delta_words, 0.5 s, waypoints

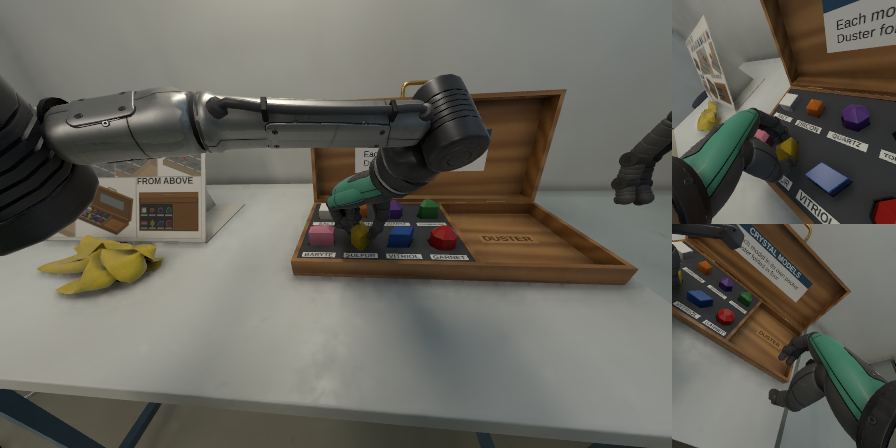R 318 110 194, 0 100 1, 9 -1 100, 48, tips 15 16 125, 24 78 125, 6 78 125, -10 40 66, -21 39 59. L 36 211 332, 4 98 18, 76 9 -65, 23, tips 16 -29 124, 24 -66 125, 6 -67 125, -10 -43 56, -22 -42 51. Base. Head 6 5. Camera 266, -2 51 86, 100 5 0

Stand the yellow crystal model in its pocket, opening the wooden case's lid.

R right 0t500500500r500500500l500500500 L down 8 close 15t501481494i499509498m500509496r500500500l501501501 B500500500
